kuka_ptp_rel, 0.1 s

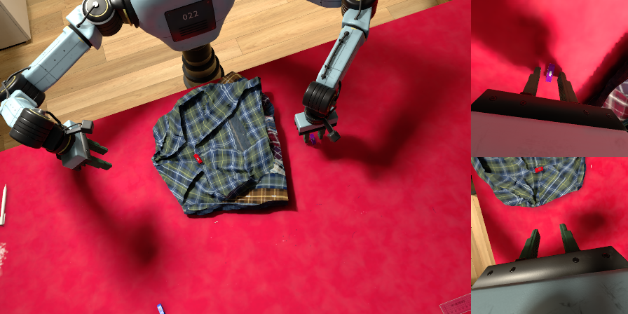R joints 70 63 -42 96 -77 106 -59, 435 -340 209, 6 39 -92, 99 6 9, 40. L joints 92 44 -103 94 90 -78 46, 486 237 18, 1 0 -100, -8 -100 0, 35. Torso joints 164. Camera 991 -78 1108, -43 6 -90, 32 94 -9

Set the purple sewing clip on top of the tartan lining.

L: PTP_REL {A1 -0.04, A2 -0.05, A3 -0.03, A4 -0.12, A5 0.04, A6 -0.07, A7 0.01}
